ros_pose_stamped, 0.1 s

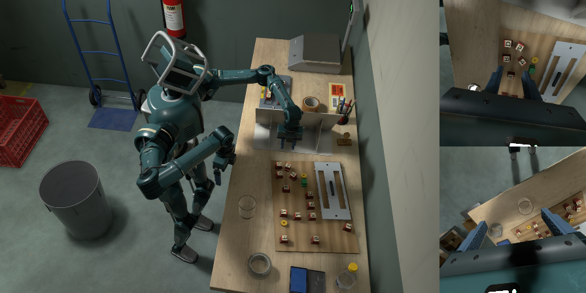R 360 -210 346, 0 0 -100, 0 100 0, 110. L 532 128 211, 0 0 -100, 96 27 0, 39. Base. Camera 735 -1030 1560, -28 58 -76, 91 40 -3
right_pose: {position: {x: 0.3598, y: -0.2097, z: 0.3462}, orientation: {x: 0.000, y: 1.000, z: 0.000, w: 0.000}}
right_gripper: {position: 0.1100}
left_pose: {position: {x: 0.5321, y: 0.1275, z: 0.2112}, orientation: {x: -0.604, y: -0.797, z: 0.000, w: 0.001}}
left_gripper: {position: 0.0388}
base: {forward: 0.0000, left: 0.0000, turn_left: 0.000}

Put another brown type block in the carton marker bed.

right_pose: {position: {x: 0.3598, y: -0.2099, z: 0.3461}, orientation: {x: 0.000, y: 1.000, z: 0.000, w: 0.000}}
left_pose: {position: {x: 0.5486, y: 0.0889, z: 0.1712}, orientation: {x: -0.594, y: -0.804, z: 0.001, w: -0.003}}
base: {forward: 0.0001, left: -0.0002, turn_left: 0.000}
